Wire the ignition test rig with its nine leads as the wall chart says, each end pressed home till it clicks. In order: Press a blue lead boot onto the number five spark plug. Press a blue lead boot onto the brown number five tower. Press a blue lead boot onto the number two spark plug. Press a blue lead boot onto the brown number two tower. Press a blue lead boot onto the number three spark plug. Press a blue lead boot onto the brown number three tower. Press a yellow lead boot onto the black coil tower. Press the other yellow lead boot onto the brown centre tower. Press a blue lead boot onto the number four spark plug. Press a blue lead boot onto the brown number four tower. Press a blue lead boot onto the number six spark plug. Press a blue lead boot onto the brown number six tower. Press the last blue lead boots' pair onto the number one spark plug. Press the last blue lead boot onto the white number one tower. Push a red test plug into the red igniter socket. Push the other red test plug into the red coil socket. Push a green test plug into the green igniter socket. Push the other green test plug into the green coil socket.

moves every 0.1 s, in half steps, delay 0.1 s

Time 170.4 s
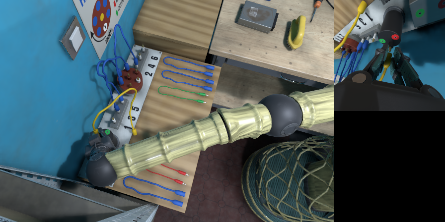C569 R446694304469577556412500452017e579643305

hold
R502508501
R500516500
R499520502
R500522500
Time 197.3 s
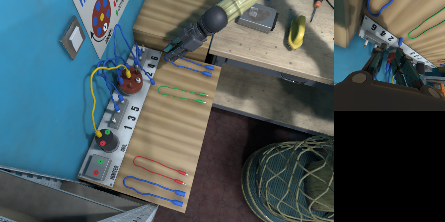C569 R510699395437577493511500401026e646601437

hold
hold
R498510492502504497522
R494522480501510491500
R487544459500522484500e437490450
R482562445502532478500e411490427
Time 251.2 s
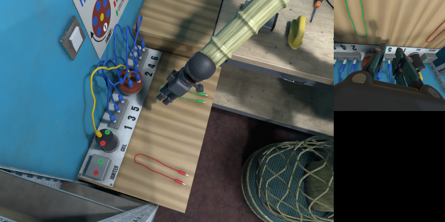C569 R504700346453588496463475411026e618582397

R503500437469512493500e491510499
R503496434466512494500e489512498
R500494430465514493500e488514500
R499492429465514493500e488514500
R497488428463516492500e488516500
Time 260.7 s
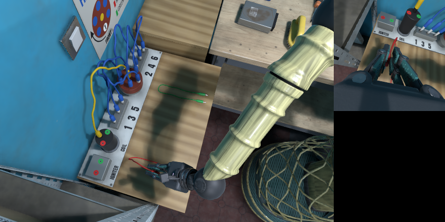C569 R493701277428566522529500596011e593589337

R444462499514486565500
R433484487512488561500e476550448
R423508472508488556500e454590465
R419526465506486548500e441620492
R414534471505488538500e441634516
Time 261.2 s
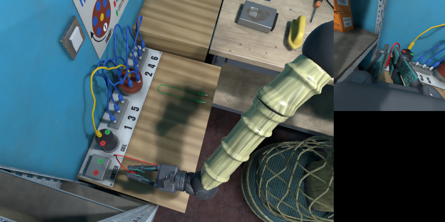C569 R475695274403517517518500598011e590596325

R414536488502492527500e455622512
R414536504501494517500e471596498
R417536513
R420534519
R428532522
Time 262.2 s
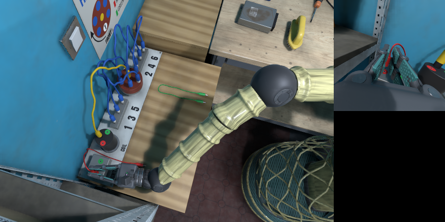C569 R441710277401500512512500599011e577637325

hold
hold
hold
hold
hold
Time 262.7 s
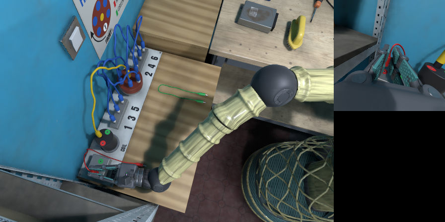C569 R441710277401500512512500599011e577637325

hold
R499508502499500502500
R498516503
R499522502
R500520500
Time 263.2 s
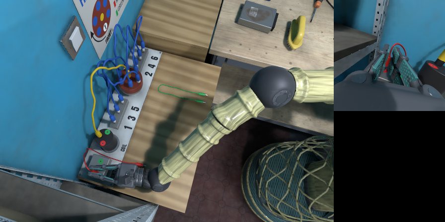C569 R441713278401499512512500599011e576640325

R501514498500502500500
R498510499
hold
R500504500
hold
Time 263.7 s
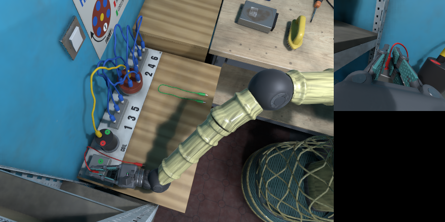C569 R441714278401499513513500599011e576642324

hold
R498508499
R498514499
R498522499e501512491
R498528499
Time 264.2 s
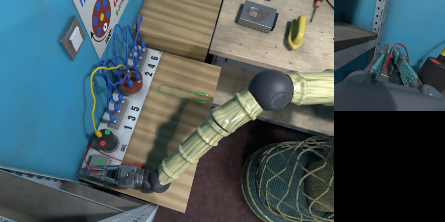C569 R441715278401498513513500599011e576643324

R498522499
R498514499
hold
R500506500
hold
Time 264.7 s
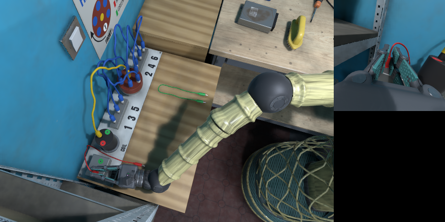C569 R441716278401498513513500599011e576644323

hold
R500504500
R500502500
R500500500
R500498500
hold
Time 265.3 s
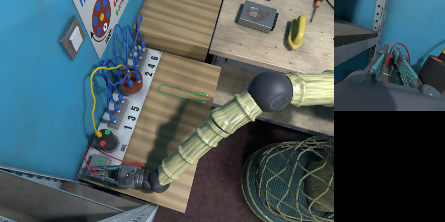C569 R441716278401498513513500599011e576643323

hold
hold
R500498500
R500496500
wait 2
R500496500500500500510
R500496500500500500509
hold
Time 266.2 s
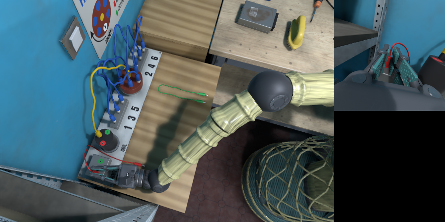C569 R441716278401499513513500599013e576642323

hold
R507500500
R517496499
R534488497
R556484497500500496500
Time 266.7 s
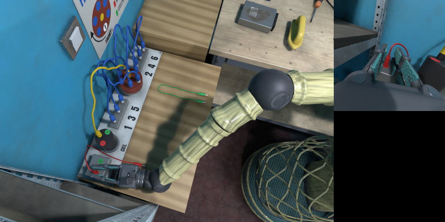C569 R443715278401499513513500599020e576639325

R574476498499500483500e511414528
R587470504496500467500e522384541
R594464510498500454500e533368550
R599464514497500444500e542364554
R601464515495500439500e552366550
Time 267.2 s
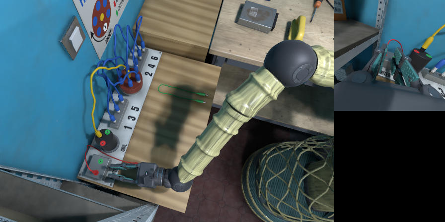C569 R463709278403520513513500599020e581616333

R602462513495500436500e554380549
R592466511495500443500e546412551
R572474509496500456500e535440542
R545486504497500470500e521464522
R519494500
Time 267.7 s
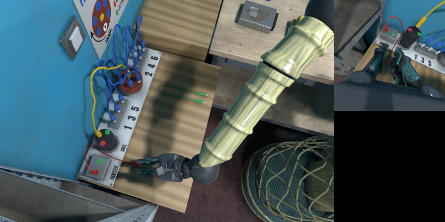C569 R487700281424564510512499599020e593590345

R505498499
R502500501499500497500
R500500500
hold
hold
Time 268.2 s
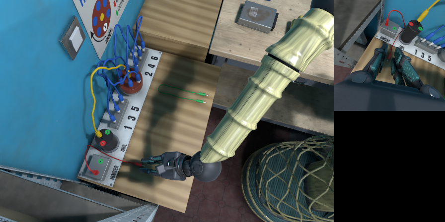C569 R490700281428569509512500599020e594588347

hold
hold
R493508503501500491528
R484518507500502481500e488524509
R471532513496506467500e472558530
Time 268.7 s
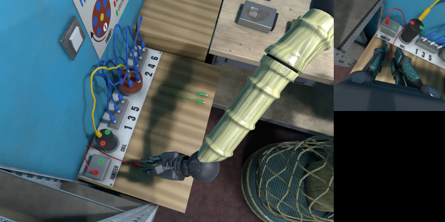C569 R489701281431572509512499599028e594588347

R460544520495508455500e458590538
R452554522492508444500
R450558521491508441500
R459552517492506448500
R471538513492504463500
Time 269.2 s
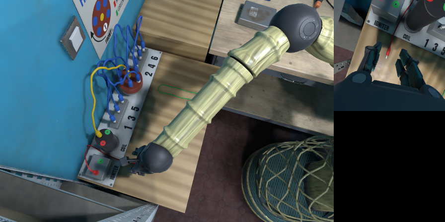C569 R478714286471596507519499598048e583613352

R483518508496502479500
R495506501498500492500
hold
hold
R500500500
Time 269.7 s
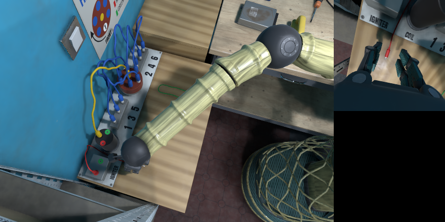C569 R475718288485599504520499598048e579627349

hold
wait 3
R497512501500502496476
R495528501499504490500
R492548502496508484500
R491556504496508484500
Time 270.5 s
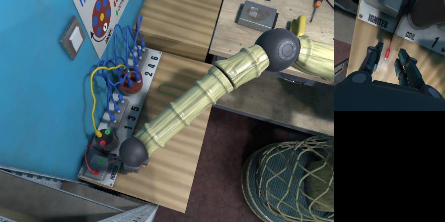C569 R474721288489599504522499598032e578631347

R495552501497506489500
R498538499499502495500
R500518500
R500506500
hold
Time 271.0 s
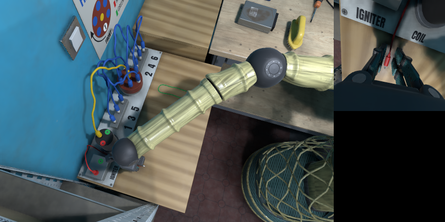C569 R473732288498600501525499597024e576643342

hold
hold
hold
R500500500500500500476
hold
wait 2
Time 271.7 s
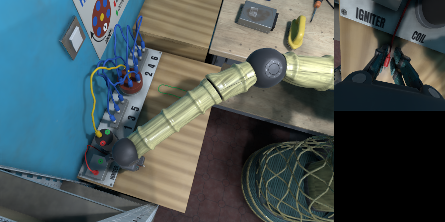C569 R472732288498600501525499597011e576643342

hold
hold
R502486501
R503460502501500503500
R505438508504498516500
R509428512508498533500
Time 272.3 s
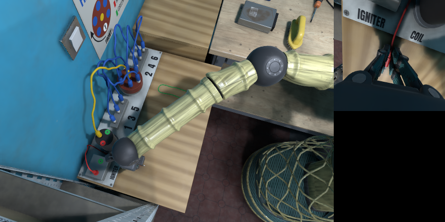C569 R473729289497600501525499597011e576640343

R514426516511498547500
R519424519512498557500
R523424521514498562500
R524432519512498561500
R518442516512498557500
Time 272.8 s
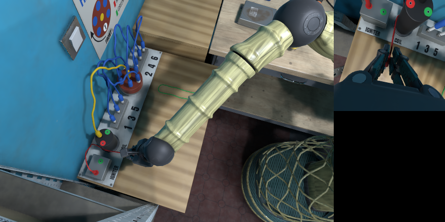C569 R476709293454588512524499597011e586606354

R509450512512500554500
R493458512510500553500e521454454
R482466510509500555500e507482453
R461474507510502560500e485522458
R439480500510504569500e463564461
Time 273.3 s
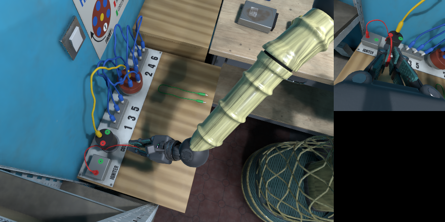C569 R477696297417553520523500597011e594587344

R425490501509504566500e452588459
R421496503510504557500e454596456
R425502508508506540500e463588461
R431506514507508523500e471574471
R441506516505508510500e481554481
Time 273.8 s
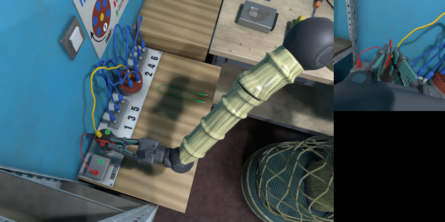C569 R459694299403505525525502597011e584607333

R453506516505506503500
R472504511
R488500504
hold
R500500500
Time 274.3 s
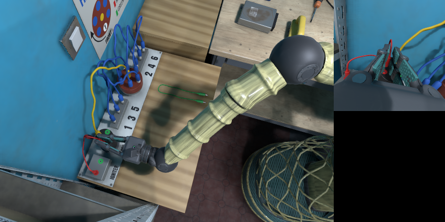C569 R449695302404499529529500596011e581616331

hold
hold
hold
R499508502499502502500
R498516503
R499522502
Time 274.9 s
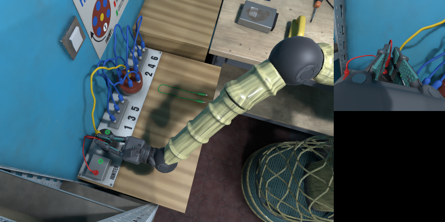C569 R449697303405499530530501595011e581618331

R500518500
R500514500
hold
R499506502
hold
